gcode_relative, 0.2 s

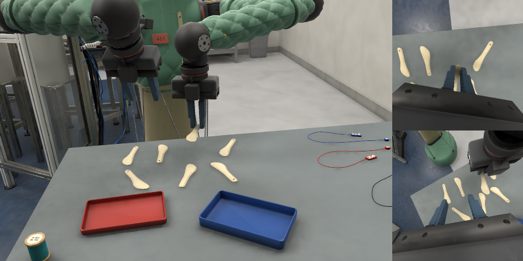R 898 -202 188, -41 19 -89, 43 90 0, 48. L 858 -70 80, 0 0 -100, 46 89 0, 13. Camera 1679 -265 430, -89 21 -40, 25 97 -5

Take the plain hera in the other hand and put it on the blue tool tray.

T1 G91 G1 X32.1 Y29.3 Z-18.3 A2.8 B5.3 C-5.4 S47.6
T2 G91 G1 X11.8 Y5.3 Z4.2 A0.0 B0.1 C-7.4 S0.0
